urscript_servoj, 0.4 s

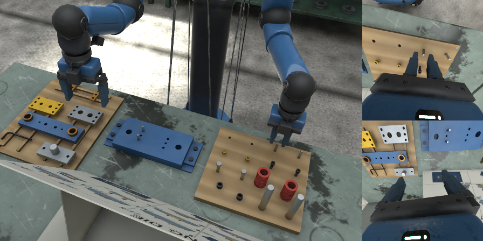R joints 4 21 99 0 -114 -4, 557 -247 216, 10 0 -100, 0 100 0, 94. L joints 13 4 93 0 -97 -21, 453 303 60, 0 -1 -100, 14 99 -1, 25. Torso joints 845. Base. Camera 1111 138 842, -64 -14 -75, -22 98 1
servoj([0.0665, 0.3608, 1.7303, 0.0019, -1.9953, -0.0663]) # right
rq_move(0) # right
servoj([0.2318, 0.0736, 1.6233, 0.0054, -1.6988, -0.3682]) # left
rq_move(186) # left
set_torso([0.845])
set_base([0.000, 0.000, 0.0000])

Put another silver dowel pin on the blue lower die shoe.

servoj([0.2390, 0.0754, 1.6191, 0.0019, -1.6955, -0.3761]) # left
set_base([0.000, 0.000, 0.0001])
